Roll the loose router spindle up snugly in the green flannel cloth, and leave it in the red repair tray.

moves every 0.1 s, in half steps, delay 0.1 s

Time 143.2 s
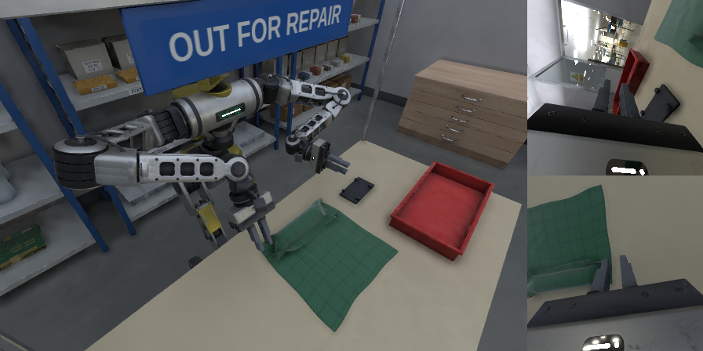C540 R500641347533588466428500431018e415575347 L569635420576501436500600502018e574612505

hold
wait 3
L501502501
L501504501
hold
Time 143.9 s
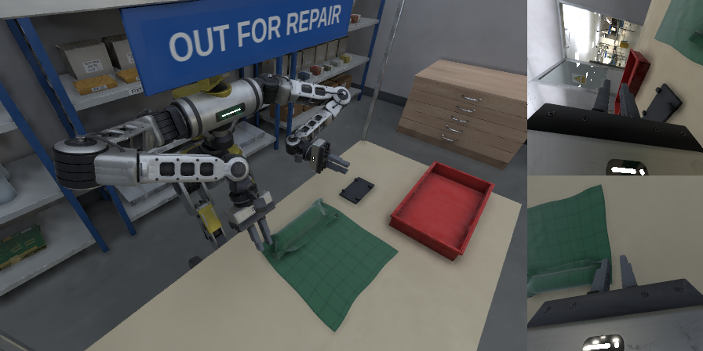C540 R500641347533588466428500431018e415575347 L569636420577501436500600502018e574612505

hold
hold
B500500498
B500500489
B500500475
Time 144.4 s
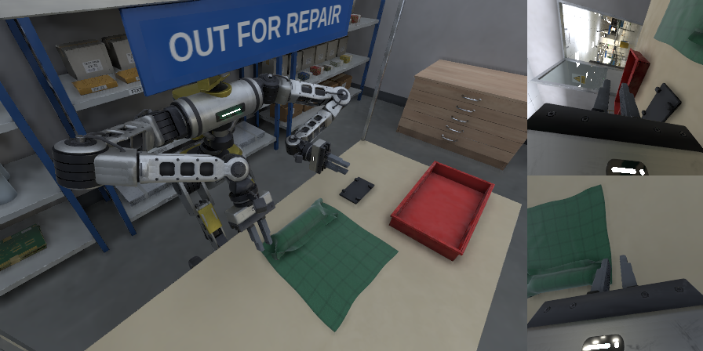C540 R499641347532588466427500431018e413575347 L569636419576501435500600502018e574612504

R499500499 L500500497 B500500461
R497500500 B500500449
R497500500 L499500499 B500500439
L499498499 B500500432
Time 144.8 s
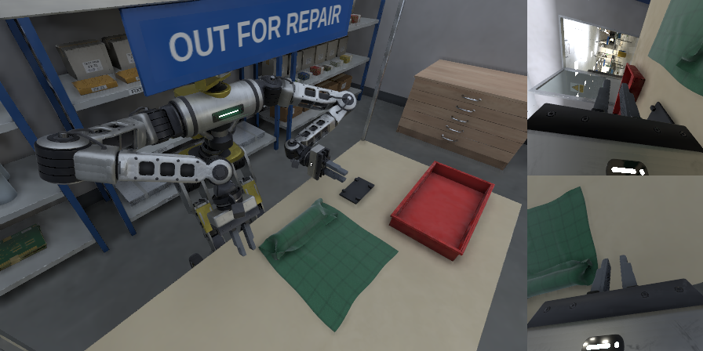C540 R484641342528588462419500441018e396575354 L562636405567501426500600502018e579612485

B500500428
B500500428
R500500500 B500500430
B500500436
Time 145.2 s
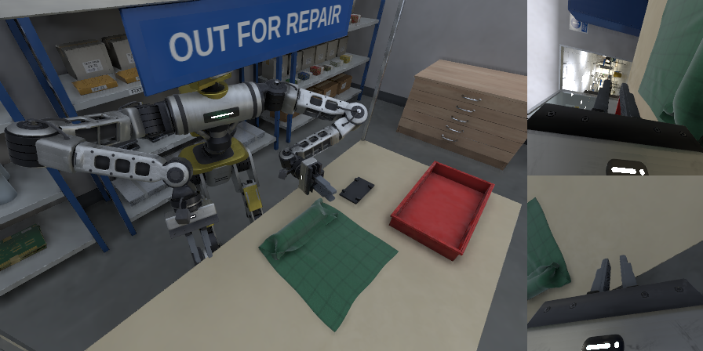C540 R456641338519588457408500460018e373575369 L546636382550501413501600502018e580612457

B500500444
B500500455
B500500468
R503500500 L501502501 B500500482
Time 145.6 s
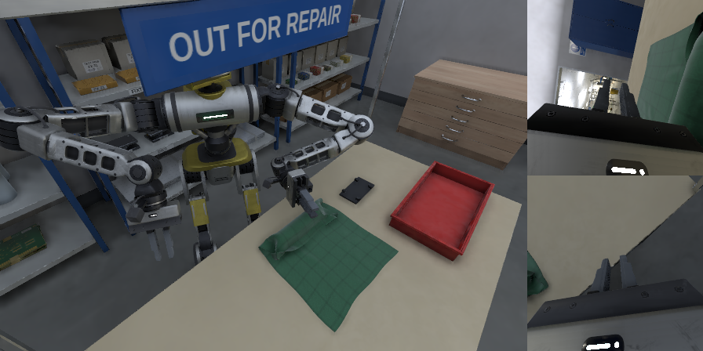C540 R436641339512588454403500475018e361575382 L532636369535501406501600501018e578612439

hold
L503500503
hold
L500500500
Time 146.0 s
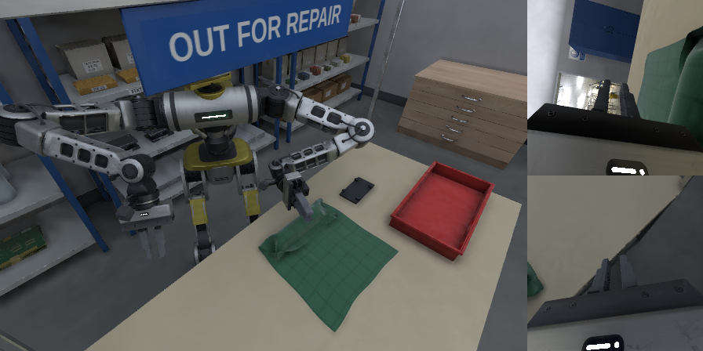C540 R434641340511588454403500477018e360575382 L530636368534501406501600501018e578612438

hold
hold
hold
L499512493499502501540
L498522489497502503540
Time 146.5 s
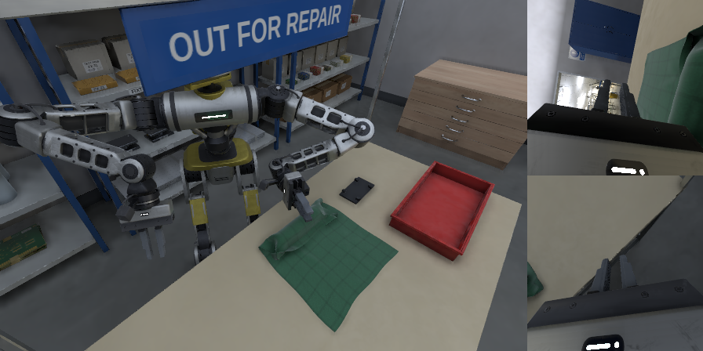C540 R434641340511588454403500477018e360575382 L530637367533501406500600501036e577613438

L499524493499502501540
L499518499500502500521
L500510500
hold
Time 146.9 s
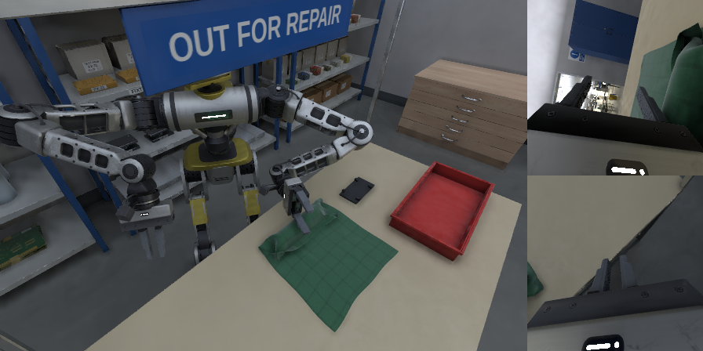C540 R434641340511588454403500477018e360575382 L530641366532500405500600500080e577614438

hold
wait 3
L500504500
L500510500
L510514491
